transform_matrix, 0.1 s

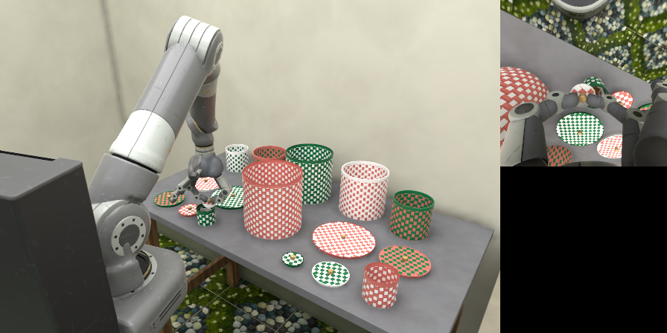R 605 102 100, 1 0 -100, -7 100 0, 11, tips 0 -20 158, 30 118 162, 0 14 160, -30 118 162. Base. Camera -372 -455 718, 84 35 -41, 37 -93 -3
matrix: -0.998 -0.068 0.005 0.605 -0.068 0.998 -0.001 0.102 -0.005 -0.001 -1.000 0.100; gripper: 0.011; thumb: 0.000 -0.020 0.158; index: 0.030 0.118 0.162; middle: 0.000 0.014 0.160; ring: -0.030 0.118 0.162
base: 0.000 0.000 0.000

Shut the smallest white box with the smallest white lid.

matrix: -0.998 0.062 0.003 0.623 0.062 0.998 -0.002 0.125 -0.003 -0.001 -1.000 0.099; gripper: 0.009; thumb: 0.000 -0.019 0.157
